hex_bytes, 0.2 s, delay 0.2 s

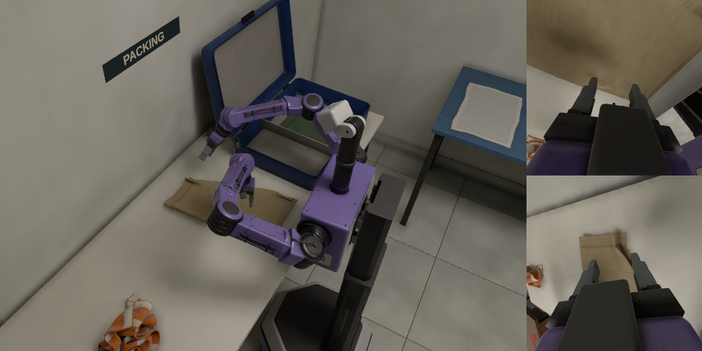R -171 1389 1512, -51 83 -22, 29 42 86, 60. L -9 1426 1284, 3 100 0, 99 -3 -10, 60. Base. Camera 1535, 4 70 71, 100 -5 0

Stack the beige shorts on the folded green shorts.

8008008008008008005CC76474F7BC7F688C93C5D9800800800
